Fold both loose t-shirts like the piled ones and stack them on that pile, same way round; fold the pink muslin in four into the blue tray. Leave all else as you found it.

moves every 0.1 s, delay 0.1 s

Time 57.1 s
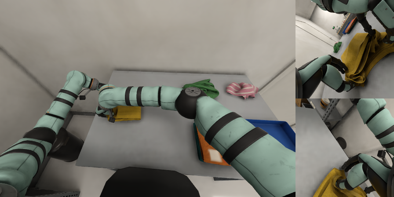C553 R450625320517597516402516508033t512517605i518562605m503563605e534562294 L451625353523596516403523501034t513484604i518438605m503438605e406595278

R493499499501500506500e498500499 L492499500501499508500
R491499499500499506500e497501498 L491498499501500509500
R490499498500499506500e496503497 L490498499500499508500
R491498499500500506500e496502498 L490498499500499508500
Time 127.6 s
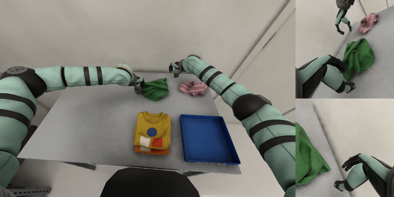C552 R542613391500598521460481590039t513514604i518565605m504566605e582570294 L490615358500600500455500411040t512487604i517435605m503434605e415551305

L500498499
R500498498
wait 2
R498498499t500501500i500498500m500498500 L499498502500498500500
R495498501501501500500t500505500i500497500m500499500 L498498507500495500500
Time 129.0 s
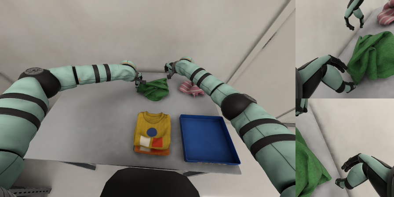C552 R535616396501596528463474589029t513520604i518560605m504562605e573571296 L487618371500600500478500402040t512487604i517435605m503434605e423554307

R496518499504501500500 L501518503504495500500
R497519500 L500519501503497500500
R498517500 L501518499502499500500
R499514499501500500500 L500516499
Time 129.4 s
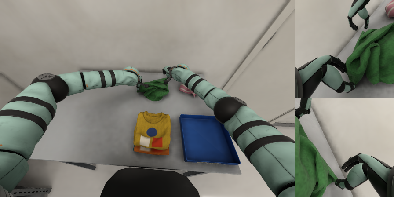C552 R533624398501594533465469588031t513518605i518561605m504561605e567574295 L488627373500600504486504401040t512487604i517435605m503434605e426560307

R500510497 L500512498
R500505497 L500508498
R500502497 L501504499
hold
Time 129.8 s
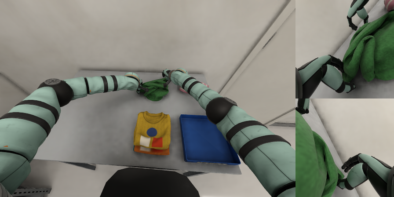C552 R532630398501594534465469588031t513518605i518561605m504561605e561574295 L488633373500600505486505401040t512487604i517434605m503434605e427564306

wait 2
Li501500500
hold
R501497496
R501497495
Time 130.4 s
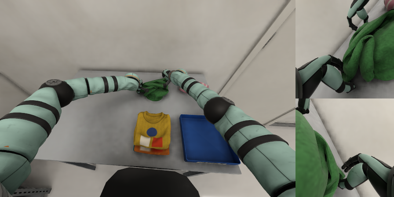C552 R532631398501594534465469588031t513518605i518561605m504561605e560574296 L488633374500600505486505401040t512487604i518435605m503434605e428564306

hold
hold
hold
R500499497501500500500t500504500i500498501m500496500 Lt500497500i500503500m500503500
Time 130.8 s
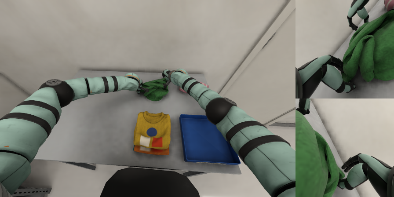C552 R533630398501594534465469588031t513518605i518561605m504561605e562575295 L488633374500600505486505401040t512487604i518435605m503434605e428564306

R501500498t500505500i500496501m500495500 L500500499t500495500i500505500m500505500
R501501498501500500500t500505500i500495500m500495500 L500501499
Rt500505500i500493500m500494500 Lt500496500i500505500m500505500
R500499497t500504500i500493500m500495500 Lt500496500i500505500m500505500
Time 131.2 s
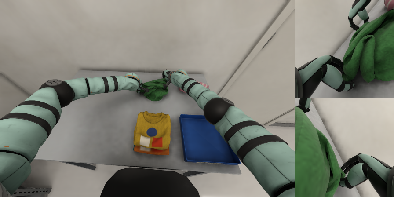C552 R533632398501594535465467588021t513523605i518557606m504556605e560575295 L488633374500600506486506401032t513483604i518438605m504439605e428564306

Rt500504500i500494500m500494500 L500501499t500496500m500505500
R501498497t500504500i500493500m500494500 Lt500496500i500505500m500505500
R501499497t500505500i500493500m500494500 L500501499t500496500i500505500m500505500
Rt500505500i500493500m500494500 Lt500496500i500505500m500505500
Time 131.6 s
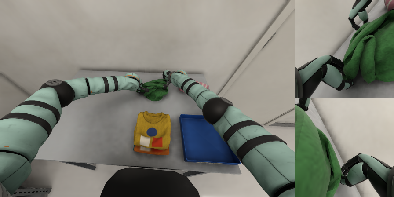C552 R533632398501594535465467588009t513528605i518549606m504549606e559575296 L488633374500600506486506401023t513478604i518441605m504445605e428565307

Rt500505500i500492499m500494500 L499501499t500496500i500506500m500505500
R500498497t500505500i500492498m500494500 Lt500496500i500506500m500505500
Rt500506500m500494499 L500501499t500496500i500506500m500505500
Rt500507499m500495499 Lt500495500i500507500m500505500
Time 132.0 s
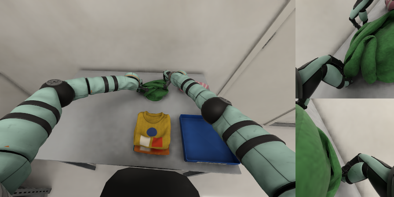C552 R533632399501594535465467588000t513531605i518543606m504542606e558574296 L488633375500600506486506401014t513474605i518446606m504451605e428565307

Rm500498499 L500502499t500495500i500507500m500505500
Rt501513496i499491497m500495498 Lt500495500i500508499m500506500
Rt502519492i498487494m500494496 Lt500494500i499502499m500506500
Rt502521491i497485493m501493496 Lt500494499m500506499
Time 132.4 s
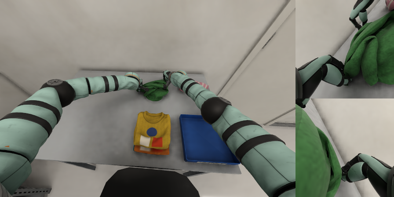C552 R533632399501594535465467588000t513532606i519543606m503540606e558574296 L488633375500600506486506401004t513470605i518452606m503456606e429564307

Lt500493499m500505499
Li500503499m500503498
Rt501520492 Lt501488496i500507498m501505497
R500498497i496486494 Lt501482493i500512496m501507496
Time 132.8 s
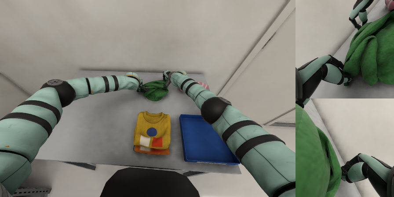C552 R533632399501594535465467588000t514533605i520542606m505539605e558574296 L488633375500600506486506401002t513469606i518451605m503458607e429565307

Lt502480492i499513496m501509496
hold
hold
hold
R501491496 L499495498e500495501
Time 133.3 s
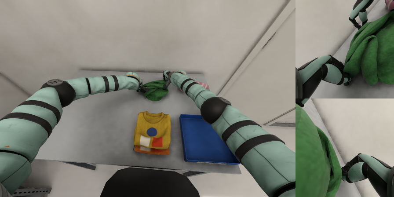C552 R533632399501594535465467588000t513533605i518542605m505539605e557574296 L488633375500600506486506401000t513469605i517454606m504458607e429565307

R501484496 L497489497500501500500e496490502
R501477494 L497480496500502500500m500509495
R502471492 L495474495500502500500
R502468490e525495499 L493470494500502500500
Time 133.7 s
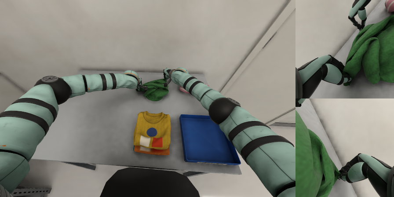C552 R533627398501594535465468588000t513533605i518542605m505539605e566575295 L487629374500600505485505401000t513469605i517454606m504458607e426560306

R501469489e522493499 L492469493499502500500
R501470486498500501500e519493499 L490469493
R501472484497501501500e518493498 L489470493500502500500
R501472481495501501500e517493499 L488470493
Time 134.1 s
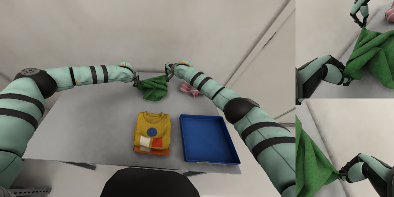C552 R534614394501594534465468588000t513533605i518542605m505539605e578574294 L483616372501600505482505402000t513469605i517454606m503458606e419553306

R500473478493501501500e515492499 L488471492
R500476478493501500500 L488473491499501501500
R501480479494501500500 L488476492
R500485483494501501500 L491483494
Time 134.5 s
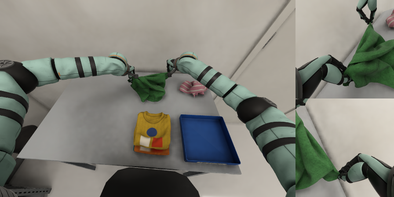C552 R534603385501596527467475591000t513533605i518542605m505539605e586570293 L478604369500600506480505402000t513468605i517454606m503458606e411545303

R500490488495501501500 L494488495
R501495494 L496493497
hold
R500498499
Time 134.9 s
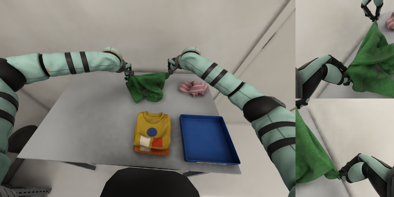C552 R534599380501598521469480593000t513533605i518542605m505539605e589569292 L475599367500600505480505402000t513468605i517454606m503458606e408541302

hold
hold
R500499498
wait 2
R500494496 L499495498500501500500
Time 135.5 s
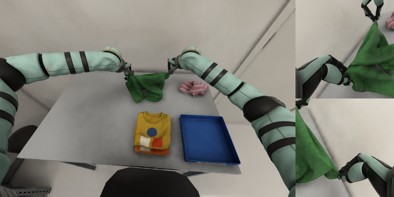C552 R534599380501598521469480593000t513533605i518542605m505539605e589569292 L475599367500600505480505402000t513468605i517454606m503458606e408541302

R499489493 L497489497
R498483489 L495483495501502500500
R498478485 L494478493501502500500
R497475483 L492474493501502500500
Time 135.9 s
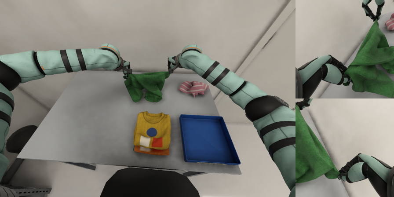C552 R533595377501598521469480593000t513533605i518542605m505539605e591568292 L474595366500600506478505403000t513468605i517454606m503458606e406539300

R497473483 L492473493501503500500
R497472483 L492472492501503500500
R496471483 L492472492502502500500i499511495
R497471484 L492472492502502500500
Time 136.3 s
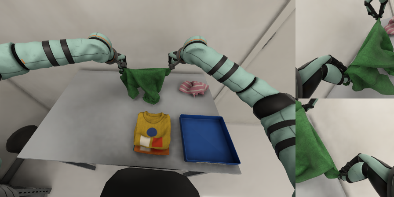C552 R532584370501598521469480593000t513533605i518542605m505539605e594564292 L470584364501600507474507404000t513468605i517454606m503458606e401534297

R497471484 L492471491502502501500
R496470484 L492471491503503501500
R496470484500500500500 L492471491503503500500
R496471485501500500500 L492471490503502500500
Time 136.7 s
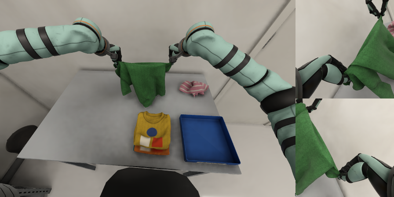C552 R530572363501598521469480593000t513533605i518542605m505539605e595557293 L467572360500599512471511405000t513468605i516454605m503458606e397528292

R496470485 L493470490504502500500
R497472486501500500500 L493473491504502501500
R498475488 L494476492504501501500
R498480491501500500500 L496481493503501500500
